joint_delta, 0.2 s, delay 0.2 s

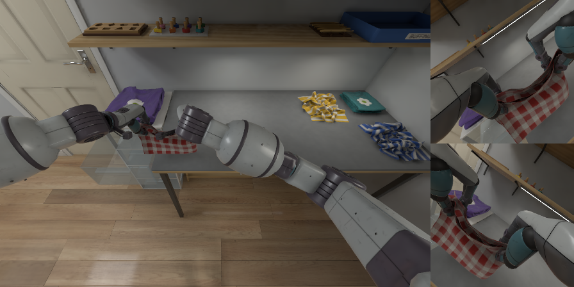R joints 64 20 -63 116 7 -87 58, 665 112 1009, 29 6 -96, 94 19 29, 0, tips 22 38 153, 30 58 153, 5 59 154. L joints 68 72 -65 123 31 -47 57, 666 286 1008, 28 -6 -96, -94 19 -29, 0, tips 22 -46 154, 31 -66 156, 6 -65 155. Torso joints 522. Base. Head 0 49. Camera 162 -1 1494, 66 0 -75, 0 -100 0

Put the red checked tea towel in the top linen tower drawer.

R500500500500500500500499t501519494i499491496m501496498 Lt501477492i498515494m500508496 B500565500 E499500
